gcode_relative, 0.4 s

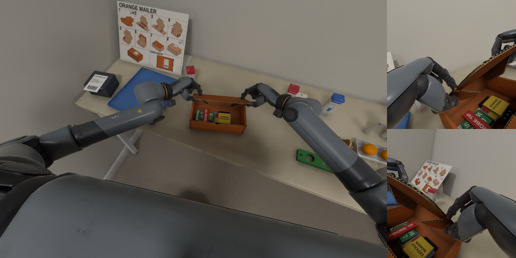R 587 -106 152, 11 58 -81, 83 38 39, 2, tips 16 33 123, 25 58 124, 6 45 63, -14 43 56. L 567 96 153, 19 -56 -80, -88 26 -40, 2, tips 16 -33 123, 25 -58 124, 6 -45 64, -14 -43 57. Base. Camera 113 14 671, 49 10 -87, 21 -98 0

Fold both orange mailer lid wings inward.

T1 G91 G1 X2.9 Y-2.9 Z-5.3 A0.2 B1.5 C-0.1 S15.3
T1 M100 (thumb) 0.6 -13.7 0.6
T1 M100 (index) 1.8 13.8 0.8
T1 M100 (middle) 0.0 -0.5 4.6
T1 M100 (ring) -0.2 -0.2 3.3
T2 G91 G1 X2.7 Y3.8 Z-5.6 A-0.5 B1.2 C0.4 S15.7
T2 M100 (thumb) 0.6 13.0 0.4
T2 M100 (index) 1.4 -14.2 0.4
T2 M100 (middle) 0.0 1.1 5.0
T2 M100 (ring) -0.2 1.1 4.3
